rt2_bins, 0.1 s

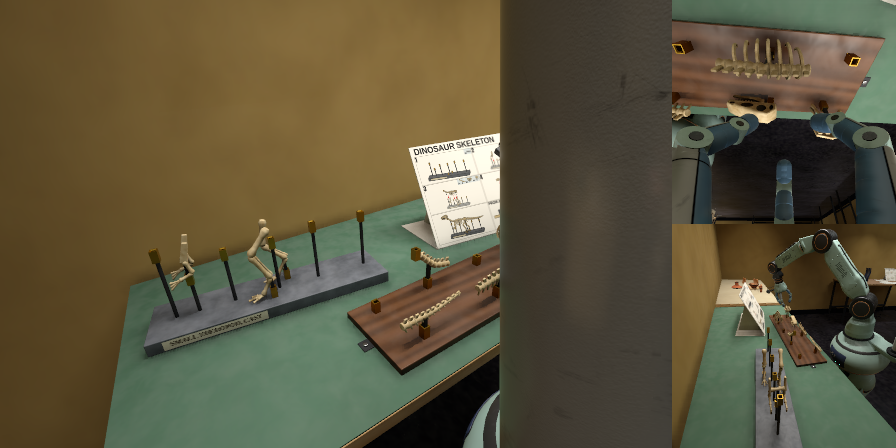R 265 -439 157, -31 -2 -95, -43 -89 16, 62, tips 0 -39 147, 34 20 146, -34 20 146. Base. Camera -91 310 408, 82 -43 -39, -50 -86 -9

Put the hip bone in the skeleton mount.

0 123 113 124 128 129 126 145 128 128 128 128 128 128 128 128 128 128 128 128
